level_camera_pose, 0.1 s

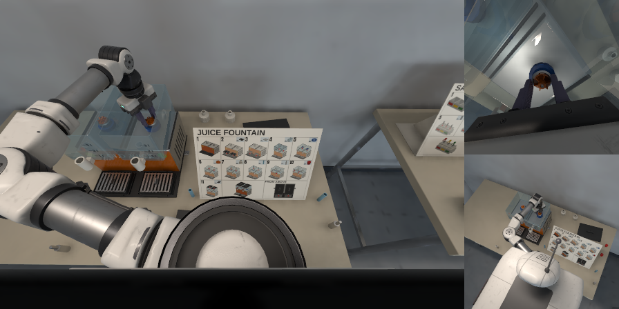R -306 507 472, 0 100 -1, 51 1 86, 36. Base. Head 0 58. Camera 726, 0 85 53, 100 0 0
R423627368500600499551501586036 B500500500 E500500

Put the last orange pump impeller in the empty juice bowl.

R423627368500600499551501586045
